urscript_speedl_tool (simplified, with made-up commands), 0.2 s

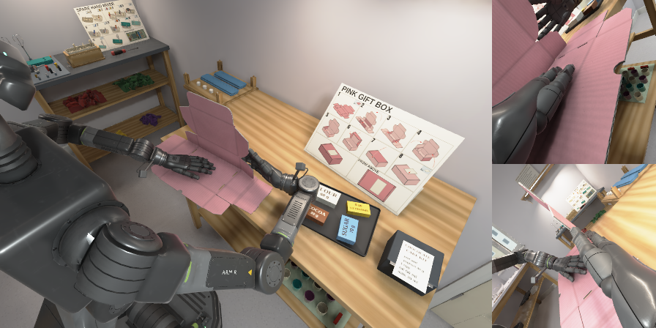R -17 610 545, -98 7 -19, -20 -4 98, 33, tips 61 102 74, 28 145 95, 5 154 100, -15 145 97, -40 124 81. L -228 756 645, 32 95 1, -95 32 1, 31, tips 56 -104 74, 27 -145 95, 3 -155 99, -18 -146 96, -40 -123 85. Base. Camera 1530, 0 72 70, 100 0 0

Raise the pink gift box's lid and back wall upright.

right: speedl(in_tool([-0.069, -0.024, 0.044, 0.18, -0.60, -0.37]), a=5)
right: rq_move(204)
right: set_thumb([-0.008, 0.005, 0.003])
right: set_index([-0.003, -0.006, 0.003])
right: set_middle([-0.004, 0.000, 0.005])
right: set_ring([-0.005, 0.002, -0.004])
right: set_little([0.004, -0.001, 0.013])
left: speedl(in_tool([0.000, 0.000, 0.000, -0.01, 0.01, 0.01]), a=5)
left: rq_move(212)
left: set_thumb([0.000, 0.000, 0.000])
left: set_index([-0.001, 0.004, 0.005])
left: set_middle([0.000, 0.000, 0.000])
left: set_ring([0.000, 0.005, 0.006])
left: set_little([0.000, 0.000, 0.000])
set_base([0.000, 0.000, 0.00])
